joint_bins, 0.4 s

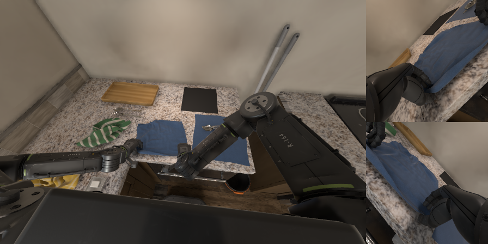R joints 81 1 -134 115 20 -81 131, 358 41 932, 10 2 -99, 98 19 10, 23, tips 12 22 105, 18 57 105, 3 57 106, -11 57 102, -24 59 92. L joints 38 77 -93 129 -10 -48 92, 358 264 932, 10 -2 -99, -99 12 -10, 20, tips 12 -23 105, 18 -56 105, 4 -56 105, -10 -57 102, -23 -58 92. Torso joints 882. Base. Head 6 54. Camera 126 9 1542, 58 6 -81, 10 -100 0

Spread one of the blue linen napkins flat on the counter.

139 127 130 137 136 126 130 79 128 128 128 128 129 128 128 129 128 128 129 128 128 128 128 133 135 130 138 137 126 122 71 128 128 128 128 127 128 128 127 128 128 128 128 128 128 128 127 128 128 128 128 128
